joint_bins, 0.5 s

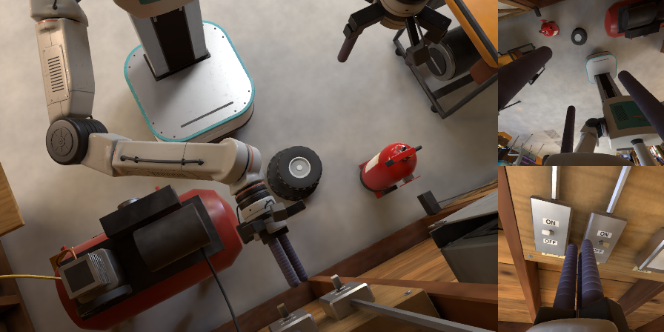R joints 73 23 122 86 -21 67 165, 895 -83 1266, 100 1 0, 0 -50 86, 10. L joints 153 20 44 61 17 -137 76, 599 214 1413, 0 0 -100, 0 -100 0, 116. Torso joints 754. Camera 838 -166 2122, -19 12 -97, 45 89 2

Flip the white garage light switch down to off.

142 108 124 114 126 140 122 22 128 128 128 128 128 128 128 255 128
